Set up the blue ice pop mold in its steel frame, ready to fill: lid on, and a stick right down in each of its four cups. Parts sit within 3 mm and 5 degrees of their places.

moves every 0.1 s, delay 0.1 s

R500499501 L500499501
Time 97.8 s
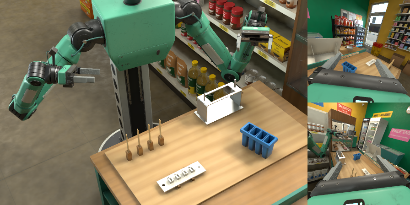C540 R434735571600507496499461408110e339804614 L586745614477506403403503523110e580828695

B500497503
B499488511
B498477523
B497465534
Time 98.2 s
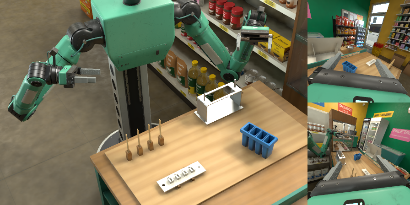C540 R435734569600507499502461408110e337804609 L585745617481506402402503520110e576828698

B497455543
B496447551
R498500500 L498499500 B496441558
B497436563
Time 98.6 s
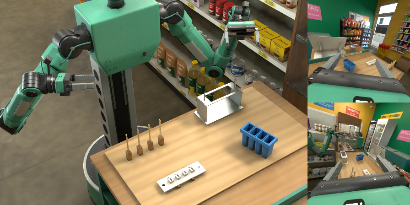C540 R432735561599507512513462409110e332804592 L575745627493506400400503507110e560828705

B497434565
B497434564
B496436561
B497441558
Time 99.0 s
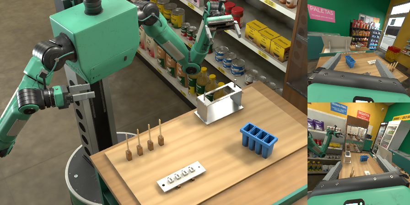C540 R431735547594507532532462414110e327804552 L557745642514507401401503486110e523828716

B497448552
B497456543
B497466533
B498477523
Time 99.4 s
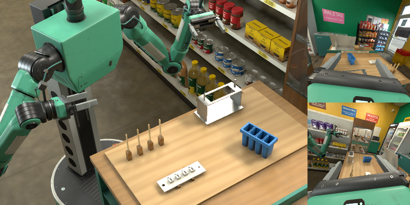C540 R433735538589506545544462419110e329804530 L544745649527507404404503473110e501828718

B499489511
hold
hold
hold
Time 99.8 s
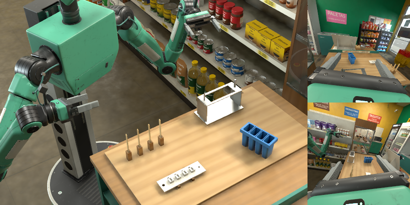C540 R434734537588507546545461420110e329804526 L543745650529506405404503471110e498828718

hold
hold
L499499500
L500499498500501501500
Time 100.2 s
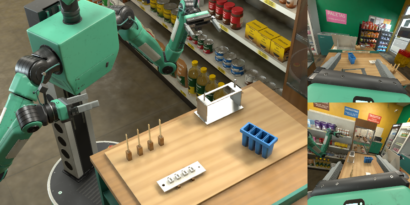C540 R433735537588507546545462420110e329804527 L543745650529507405404503471110e498828718

L500499494499502502500
L500498489499503503500
L500498485499504503500
L500497480499506504500
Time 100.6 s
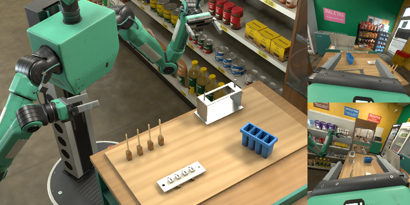C540 R433735537588507546545462419110e329804527 L543744646526507404403500474110e499827717

L499497475500507505500
L498496471500507506500
L496496466500508507500
L495497462501509508500
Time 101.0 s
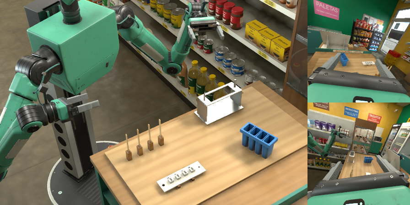C540 R433735537588507546545461420110e329804527 L543743634515508401402492484110e505824712

L493498458502510508500e520486483
L491498455504510509500e521484483
L489499453505510509500e522482480
L486501450506510509500e522480479
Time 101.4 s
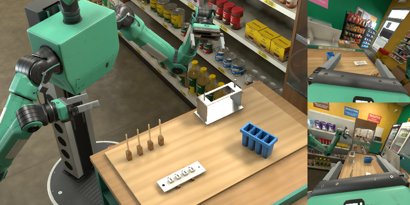C540 R433734537588507546545462419110e329804527 L541743615499513401402479498110e513819704

L484504448508509509500e522478479
L483507448510508508500e522475479
L481511449511508507500e522473479
L481514450512506507500e521471480
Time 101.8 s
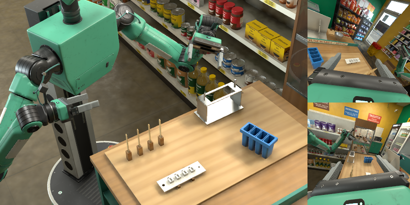C540 R433735537588507546545462419110e329804527 L534745592483524404406466508110e523809695

L482518452514504507500e520469480
L484522455515503505500e519467481
L487526458516501504500e518466481
L491529461516498503500e517464483
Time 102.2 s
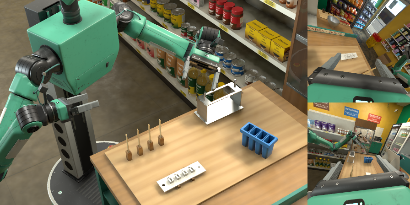C540 R433735537588507546545462419110e329804527 L527754570474542413410456505110e532796687

L495532466516496501500e516462485
L500534470515495499500e514463486
L507535475514493498500e511464486
L513534480514491497500e509465487
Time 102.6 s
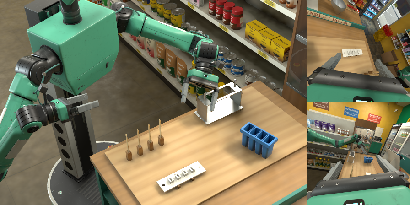C540 R433735537588507546545462419110e329804527 L526769555478560423411455490110e538781680

L519533485513490495500e508464488
L525532490512490494500e507465491
L531528494510489493500e506463492
L535525499509488493500e504467493
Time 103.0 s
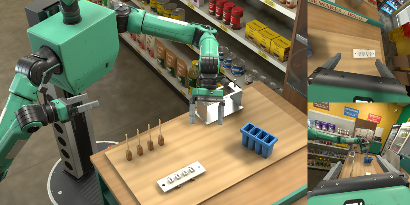C540 R433735537588507546545462419110e329804527 L535783548493575434411465469110e542766676

L539521504508488492500e503468495
L541517507507488492500e502469495
L543512510506489492500e501473495
Re501499499 L542508512506490492500e500475497
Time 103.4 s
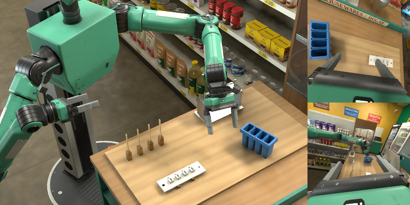C540 R433735537588507546545462419110e329804527 L554793550515582445416481449110e544749674

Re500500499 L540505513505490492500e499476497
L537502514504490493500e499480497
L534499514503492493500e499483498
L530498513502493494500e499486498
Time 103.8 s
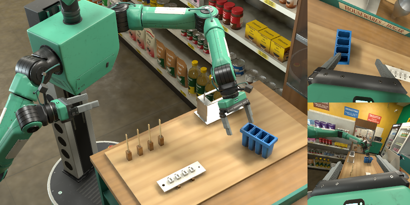C540 R433735537588507546545462419110e329804527 L569794555529583453422492438110e544741674

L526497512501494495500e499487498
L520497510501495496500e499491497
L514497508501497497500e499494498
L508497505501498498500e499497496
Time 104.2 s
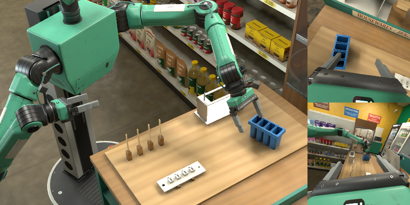C540 R433735537588507546545462419110e329804527 L580793559539582458427499431110e543735674

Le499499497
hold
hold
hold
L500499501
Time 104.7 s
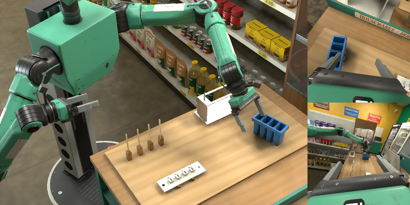C540 R433735537588507546545462420110e329804527 L581793560540582459428500431110e543734674

hold
L504499504499500500493
L515500512
L527500521499499500491
L536500528
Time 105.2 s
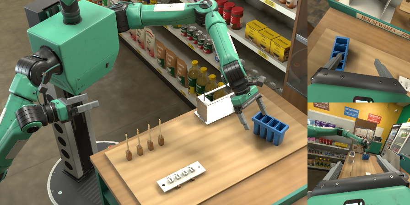C540 R433735537588507546545462419110e329804527 L585793563540582458428500431094e544735676

L537505527500499500485
L529516518500499500500
L519523507500499500493
L510525500
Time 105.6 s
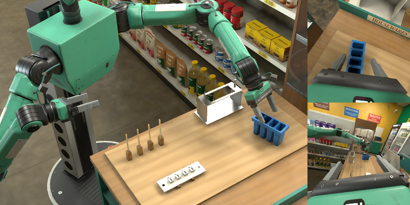C540 R433735537588507546545461420110e329804527 L599798572541582459429500430071e545738682

L504519498
L501510500
Le499498496
hold
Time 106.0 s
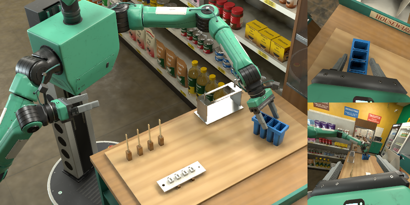C540 R433735537588507546545462419110e329804527 L601805571541582459429500429072e545742679

hold
L499499500500500500482
hold
hold
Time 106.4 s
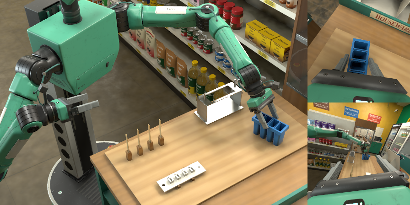C540 R433735537588507546545462420110e329804527 L601805571541582459429500429057e545742679

hold
L499497501500502500500
L499492501500508500500
L498487500500513500500
L498483500500517500500
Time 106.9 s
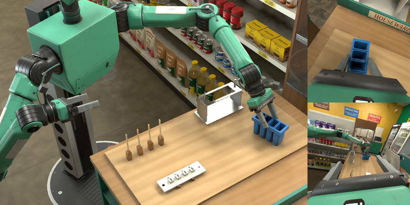C540 R433735537588507546545462419110e329804527 L601804571539582457426500433057e545742680

L497482500499518500500
L497482501499519500500
L496483502500520500500
L495483503500519500500
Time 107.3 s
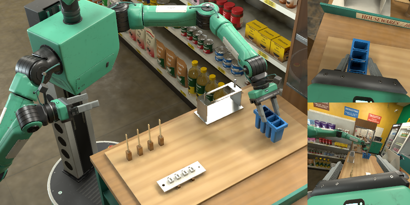C540 R433735537588507546545461420110e329804527 L600797570526581448411500454057e545742683

L494483503500519500500
L494483504500519500500
L493483505500520500500
L493484507500520499500
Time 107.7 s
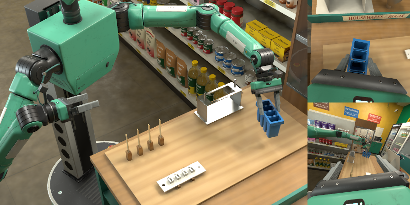C540 R433735537588507546545462420110e329804527 L598790572509582443401500485057e545744684

L492485508499519500500
L491485508499519500500
L491485509500519500500
L491485510500519500500
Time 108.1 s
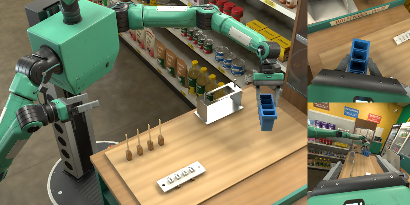C540 R433735537588507546545462420110e329804527 L595784574494581442401501510057e545744683

L490486511500519500500
L490486511500520500500
L491485511500520500500
L491486511500519500500
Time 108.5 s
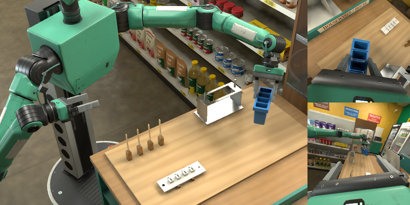C540 R433735537588507546545461420110e329804527 L591778579476582447409501542057e545742679

L491486511500519500500
L490485511500519500500
L491485512500519500500
L491486513500519500500
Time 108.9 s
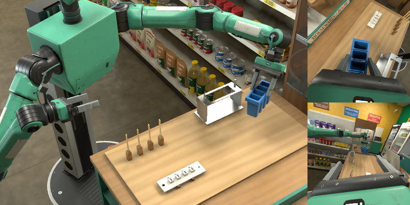C540 R433735537588507546545462419110e329804527 L587773582464582455422501563057e544740675

L491486513500519500500
L491486512500519500500
L492488511501516500500
L495493506501509500500
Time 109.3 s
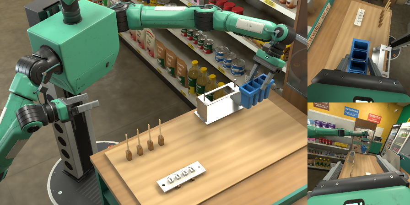C540 R433735537588507546545462420110e329804527 L584767588452582468446501584057e542736667

L498497503
hold
hold
hold
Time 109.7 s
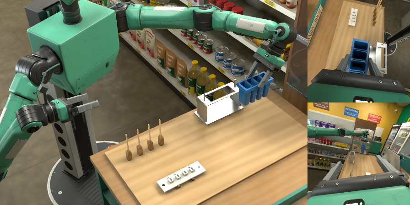C540 R433735537588507546545462420110e329804527 L583766589450582472450500587057e541735666

hold
L498499503
hold
hold
hold
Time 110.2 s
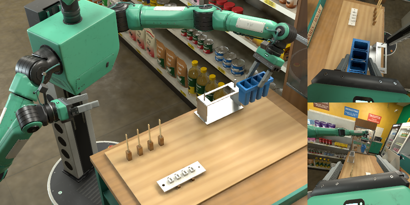C540 R433735537588507546545462420110e329804527 L583766589450582471450500587057e542736667

L496499503
L487499511
L476499522
L467499532499500500500e511509560
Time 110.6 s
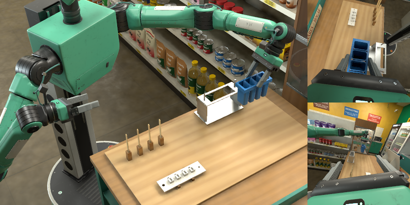C540 R433735537588507546545462419110e329804527 L581766590451582472450500587057e543737672

L462500536e506507563
L460500537
L460501535500500501500
L463505532
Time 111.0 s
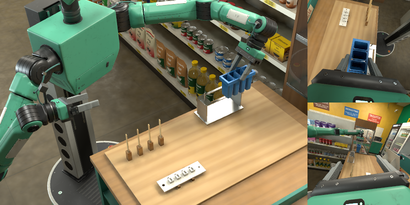C540 R433734537588507546545461420110e329804527 L566767604451582471450501587057e546740699

L469511528
L481519518
L492525508
L497525502
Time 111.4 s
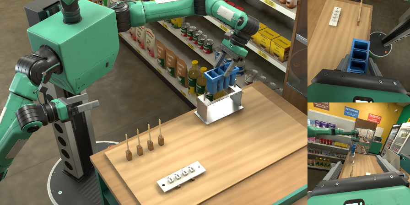C540 R433734537588507546545461420110e329804527 L553772614451582470450501587057e544744715

L499521501
L499522501e500506500
L499526501e500506500
L499528501
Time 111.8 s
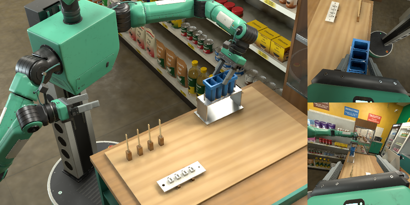C540 R433735537588507546545462420110e329804527 L553782615451582471450501587057e544748716

L499527501
L499521501
L499514501
L499510501
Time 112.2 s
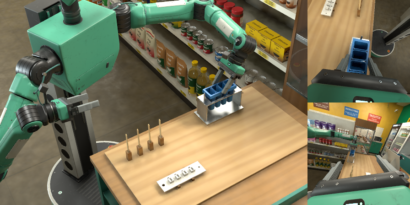C540 R433735537588507546545462420110e329804526 L553794615451582471450501587057e544751717

L499508501
L499505501
hold
hold
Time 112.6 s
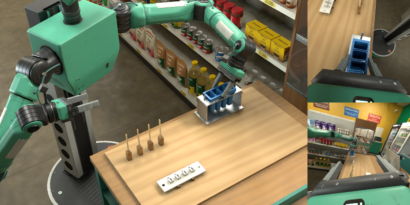C540 R433735537588507546545461420110e329804526 L553798615451582471450501587058e543753717

L499500500500500500516
hold
hold
L499499501
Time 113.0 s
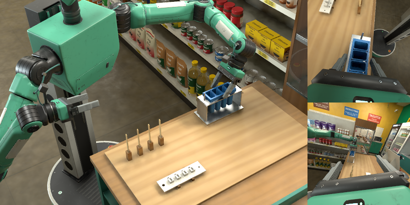C540 R433735537588507546545462420110e329804526 L553798615451582471450501587073e543753717

L498490499
L497475496
L492466486
L485467471
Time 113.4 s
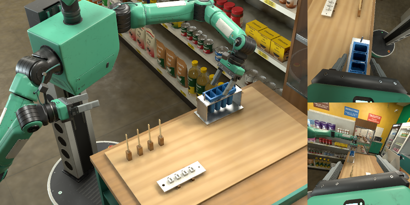C540 R433735537588507546545461420110e329804526 L552791613451582470450501586073e544752716

L479472459500500500503
L477479454e505489458
L476488452
L476496452
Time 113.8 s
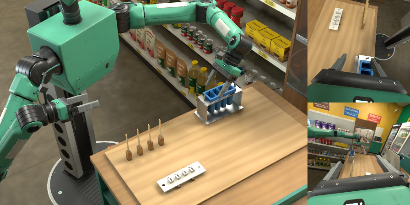C540 R433735537588507546545462419110e329804526 L544781595451582471450501587076e546747703

L476506453500499500500
L477516455
L478523456499500500504
L479526457e492511459
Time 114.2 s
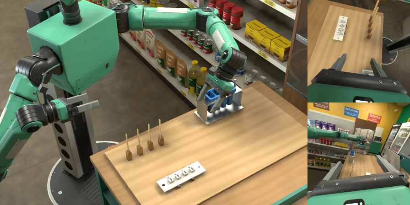C540 R433735537588507546545462420110e329804526 L534785574450582471450500586076e546748684

L479526458e490510459
L478526458500499499500e488509457
L478526457
L479524456
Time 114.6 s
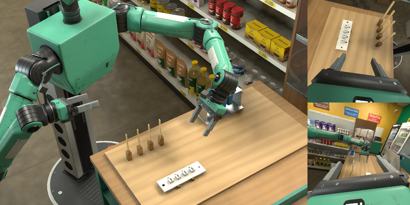C540 R433735537588507546545462419110e329804527 L525797555451582471449500586080e542752667

L479523456499500500503
L478522456
L478521456
L478521456
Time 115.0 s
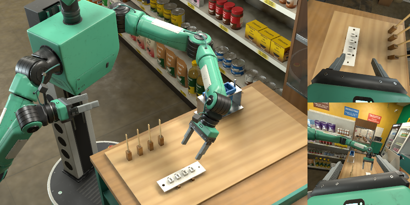C540 R433735537588507546545462419110e329804527 L516807535450582471450500586083e533757647

L483516466
L492507485
L499500499
L501498503
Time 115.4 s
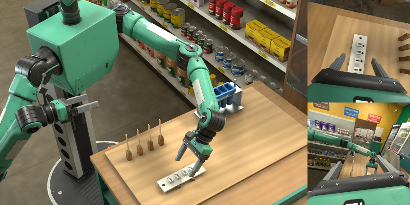C540 R433735537588507546545462419110e329804527 L510813523451582471449500586083e522761632

hold
L497504499500500500494
L492512496
L490518495500500500495
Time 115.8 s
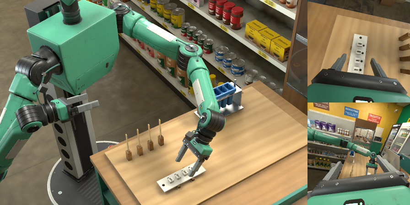C540 R433735537588507546545462419110e329804527 L509816523451582471449500586077e521762631

L492519496
L495515499
L497507501
hold
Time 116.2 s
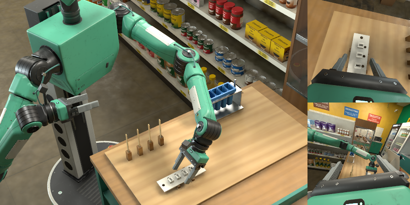C540 R433735537588507546545462419110e329804527 L507822521451582471449500586072e519765629

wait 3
L500498501
L501498501
hold
L500498502
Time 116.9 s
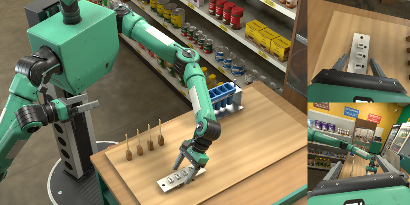C540 R433735537588507546545462419110e329804527 L507822521451582471449500586072e518765629

hold
hold
L500499502500500500479
hold
hold
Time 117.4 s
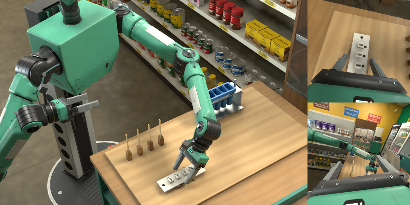C540 R433735537588507546545462419110e329804527 L507822521451582471449500586058e518765629

hold
L499498501500499500500
L500493501500494500500
L501488500500489500500
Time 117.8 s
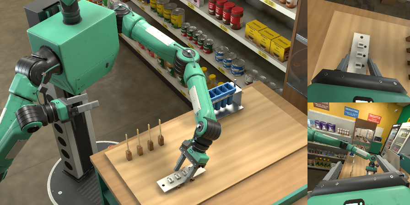C540 R433735537588507546545462419110e329804527 L507822521451582470448500585057e518765629

L501483500499485500500
L502481501499482500500
L502482502500481500500
L503483502500481500500
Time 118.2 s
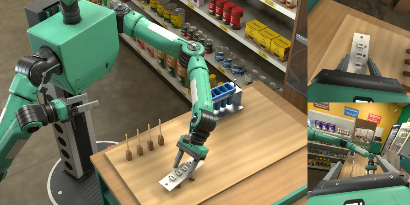C540 R433735537588507546545461420110e329804527 L508815520460582459429501571057e525762635

L504484503500481500500
L505485505500481500500e510481511
L505486508500482500500e510479512
L506487509500482500500
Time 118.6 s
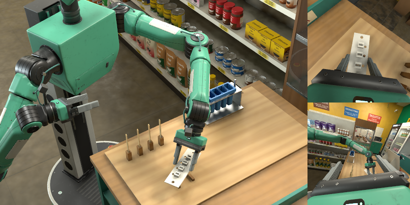C540 R433735537588507546545461420110e329804527 L510808522474582449411501545057e531752643

L508489511500481500500
L508489511500481500500
L509492514500481500500
L509493515500481500500
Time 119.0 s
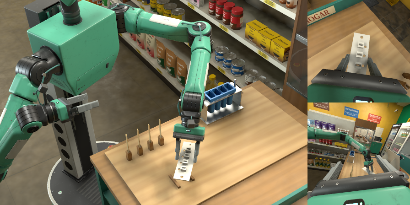C540 R433735537588507546545462420110e329804526 L513804526487582444403500522057e534745647

L510493516500481500500
L510493516500481501500
L511493517500481501500
L510493517501481500500
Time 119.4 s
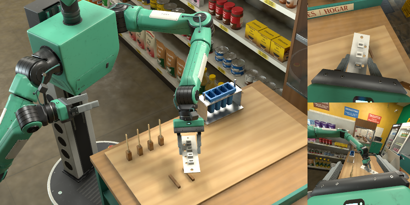C540 R433735537588507546545462419110e329804526 L517802532503582442400500494057e536737652

L510493517501481500500
L510493517500481500500
L511493518500481500500
L510494518500481500500
